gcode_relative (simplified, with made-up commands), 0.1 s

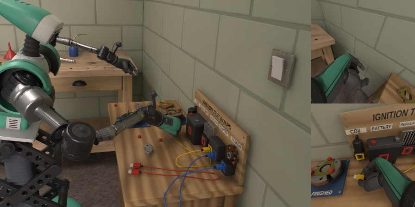R 660 -100 15, 23 64 -73, 94 -33 0, 3, tips 15 33 124, 16 60 125, 7 43 71, -10 40 63, -21 39 57. L 560 410 141, 61 -36 -71, -50 -86 1, 15, tips 14 -26 124, 15 -68 125, 7 -43 74, -10 -41 66, -22 -39 60. Base. Camera 311 -1246 598, 21 91 -36, 98 -21 3

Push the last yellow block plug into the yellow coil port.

T1 G91 G1 X0.5 Y-0.2 Z4.4 A0.0 B-0.3 C-2.0 S0.0
T1 M100 (little) 0.1 0.1 -1.2
T2 G91 G1 X0.0 Y0.0 Z0.0 A0.0 B0.0 C0.0 S15.2
